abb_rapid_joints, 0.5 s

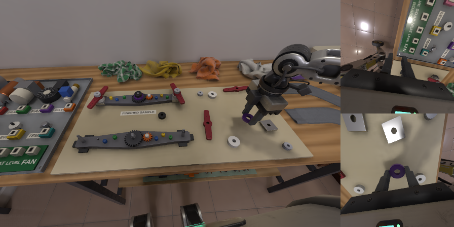R joints 102 78 -111 119 -92 81 -45, 359 -343 908, 0 0 -100, -100 8 0, 40. L joints 93 97 -79 119 -83 103 -73, 301 429 1014, 0 0 -100, 100 -10 0, 24. Torso joints 400. Base. Head -10 49. Camera 116 -13 1269, 64 -11 -76, -17 -99 0
T_ROB_R: MoveAbsJ [102.1,78.5,-110.8,118.6,-92.3,80.7,-45.4], vmax, fine, tool0;
T_ROB_R: g_MoveTo 40.1;
T_ROB_L: MoveAbsJ [93.1,96.6,-78.6,118.8,-83.2,102.9,-72.8], vmax, fine, tool0;
T_ROB_L: g_MoveTo 24.1;
Set_torso [399.6];
Set_base [0.0,0.0,0.0];
Set_head [-9.7,49.4];

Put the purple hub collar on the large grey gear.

T_ROB_R: MoveAbsJ [106.0,59.5,-109.6,124.2,-86.5,80.7,-22.3], vmax, fine, tool0;
T_ROB_R: g_MoveTo 30.4;
T_ROB_L: MoveAbsJ [93.2,96.6,-78.4,118.7,-83.1,103.1,-72.8], vmax, fine, tool0;
Set_torso [398.2];
Set_head [-9.6,49.4];
